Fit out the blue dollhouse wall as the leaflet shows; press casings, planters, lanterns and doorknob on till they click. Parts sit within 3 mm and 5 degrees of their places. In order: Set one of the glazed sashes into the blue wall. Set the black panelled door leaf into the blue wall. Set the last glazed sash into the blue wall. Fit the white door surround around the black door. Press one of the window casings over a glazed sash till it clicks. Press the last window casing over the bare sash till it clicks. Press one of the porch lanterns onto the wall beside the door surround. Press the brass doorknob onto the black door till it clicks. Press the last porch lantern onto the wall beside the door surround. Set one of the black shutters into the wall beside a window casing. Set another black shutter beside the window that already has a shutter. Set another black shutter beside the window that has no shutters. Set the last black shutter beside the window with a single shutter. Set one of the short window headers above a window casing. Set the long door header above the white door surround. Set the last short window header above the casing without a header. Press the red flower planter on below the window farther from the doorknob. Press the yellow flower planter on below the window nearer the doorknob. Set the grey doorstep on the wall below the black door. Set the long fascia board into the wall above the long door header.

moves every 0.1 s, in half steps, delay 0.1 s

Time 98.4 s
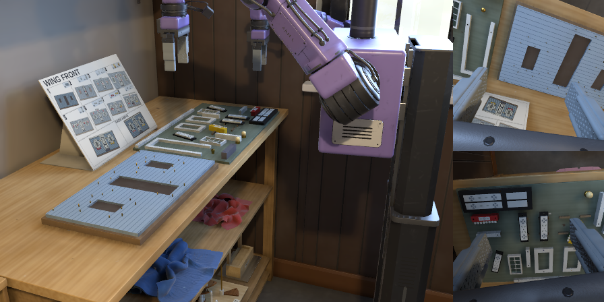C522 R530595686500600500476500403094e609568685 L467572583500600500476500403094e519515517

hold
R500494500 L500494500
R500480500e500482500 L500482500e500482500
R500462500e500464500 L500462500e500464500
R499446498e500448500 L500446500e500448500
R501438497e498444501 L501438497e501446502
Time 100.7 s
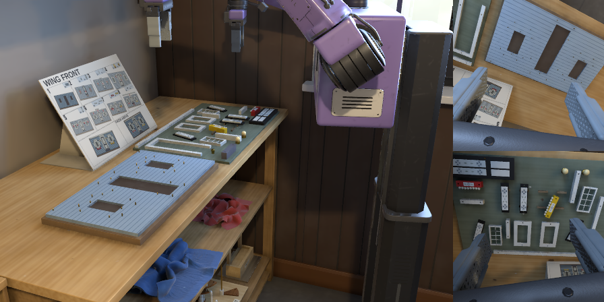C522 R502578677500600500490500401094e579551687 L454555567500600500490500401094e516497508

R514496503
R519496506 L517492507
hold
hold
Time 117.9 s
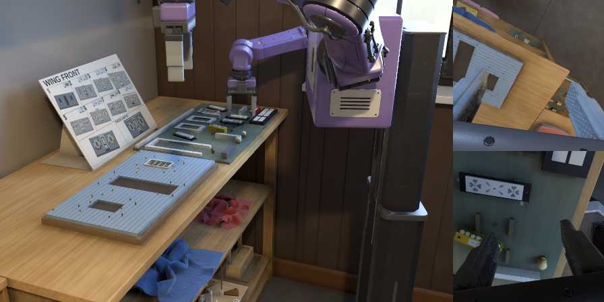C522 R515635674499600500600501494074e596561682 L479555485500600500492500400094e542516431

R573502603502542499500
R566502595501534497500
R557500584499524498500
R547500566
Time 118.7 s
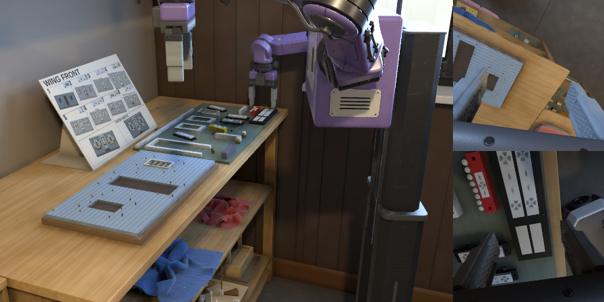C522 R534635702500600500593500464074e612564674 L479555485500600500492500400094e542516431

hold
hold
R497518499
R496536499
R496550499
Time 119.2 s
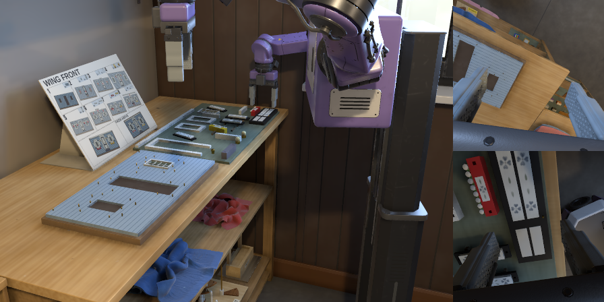C522 R534637702500600500593500464074e611565674 L479555485500600500492500400094e542516431

R498550501
R500542500
R500532500
R500518500
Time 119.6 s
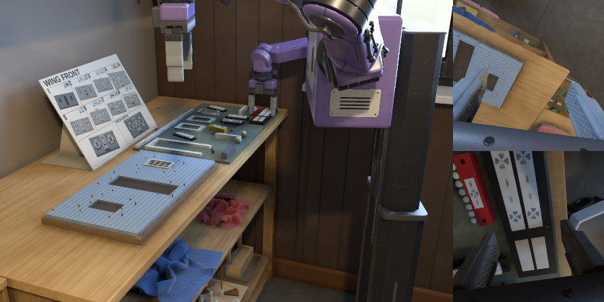C522 R534645702500600500593500464074e610567675 L479555485500600500492500400094e542516431

hold
hold
hold
R500500500500502500460
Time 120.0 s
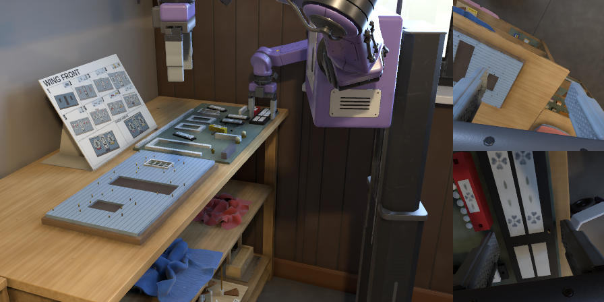C522 R534647702500600500593500464074e609567675 L479555485500600500492500400094e542516431

R500500500500502500460
R500500500500500500460
R500500500500500500490
R500488500500500500490
R500466500500500500490
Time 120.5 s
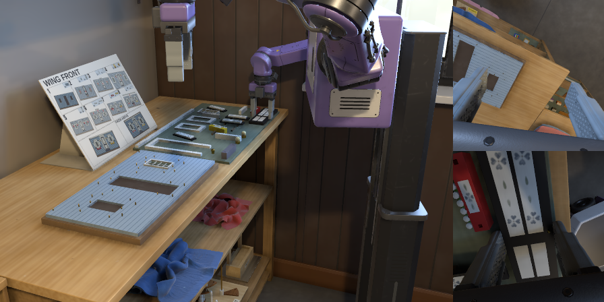C522 R534647702500600500593500463057e609567675 L479555485500600500492500400094e542516431

R493446487
R483432464500498500500
R466438436500492500500
R453456411500484500500
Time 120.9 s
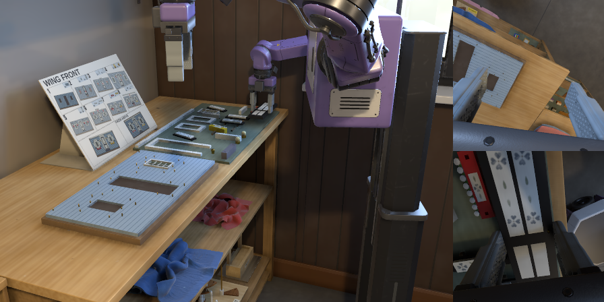C522 R532638699500600500593501464057e611565675 L479555485500600500492500400094e542516431

R441478394500476500500
R438492386500468500500
R435496385500464500500
R437498384498462501500
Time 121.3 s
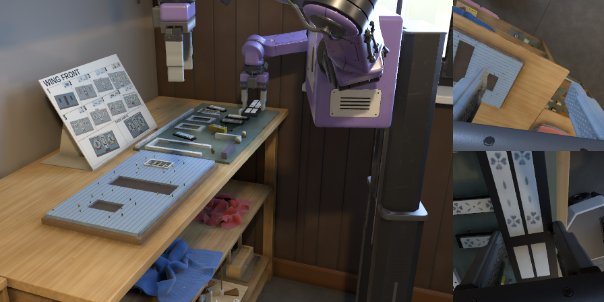C522 R522633681500600501598500478057e603563679 L479555485500600500492500400094e542516431

R437500384499462503500
R437500384499462503500
R437500384499462503500
R437498382499462503500
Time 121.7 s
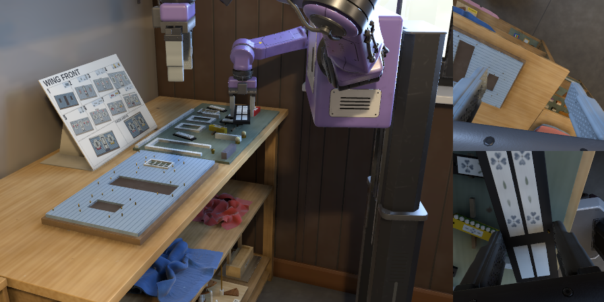C522 R512633663499600501600501498057e592561684 L479555485500600500492500400094e542516431

R437500384499460503500
R437500382499460503500
R437500384499460503500e347448482
R437498382499462503500e350458467
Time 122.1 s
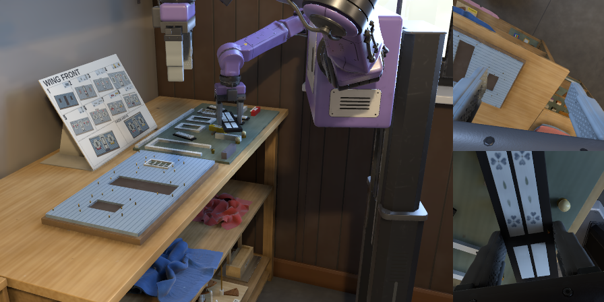C522 R501633643498600501598502522057e568552687 L479555485500600500492500400094e542516431

R435500383499462503500
R435498383497462503500
R435500383496462501500
R437498382496462501500
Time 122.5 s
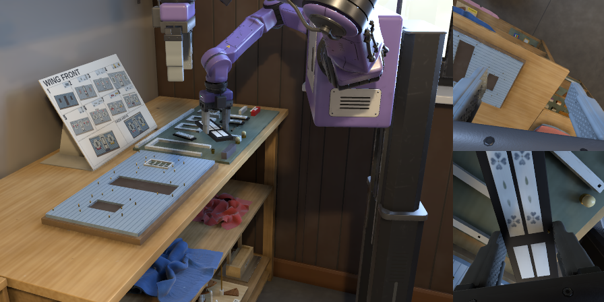C522 R490634622497600501590502544057e542545680 L479555485500600500492500400094e542515431

R434498381499462503500
R435498383499460503500
R435500383499460503500
R435500383497462503500
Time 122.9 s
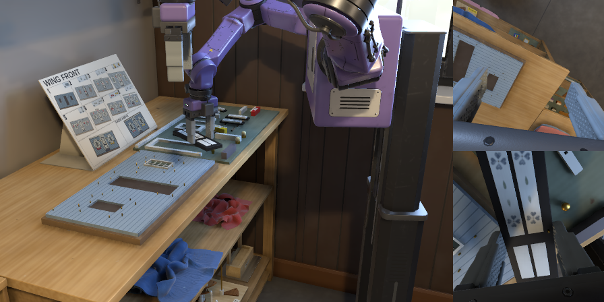C522 R479633602497600500577502564057e522543666 L479555485500600500492500400094e542515431

R437498382497462503500
R434498381497462503500
R435498383497462503500
R435498383497462503500
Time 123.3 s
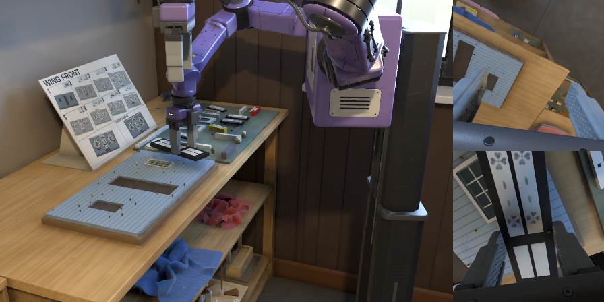C522 R468634582497600498560504580057e509544649 L479555485500600500492500400094e542515431

R435500385499466503500
R436502387499470503500
R441508394499480503500
R448516408497488503500
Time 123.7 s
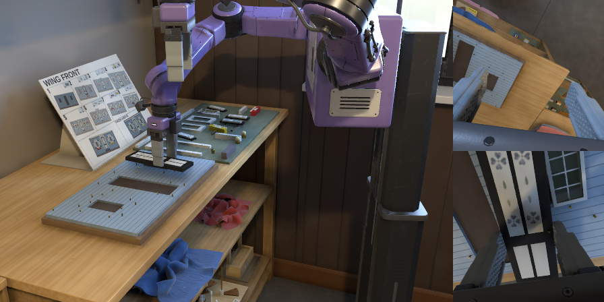C522 R457634562497600497542504591057e501548628 L479555485500600500492500400094e542515431

R461526431
R474532456499498503500
R484528478
hold
